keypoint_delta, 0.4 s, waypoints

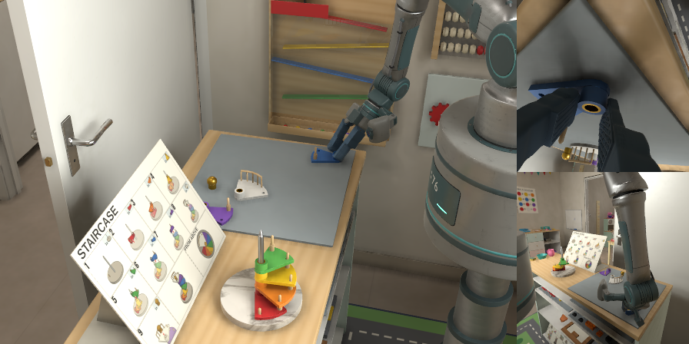R 222 1008 1587, -58 77 -27, 40 -2 -92, 25. Base. Camera 1044, 0 56 83, 100 1 0

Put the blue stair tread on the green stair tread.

R493451480508499483487500527 B500500500
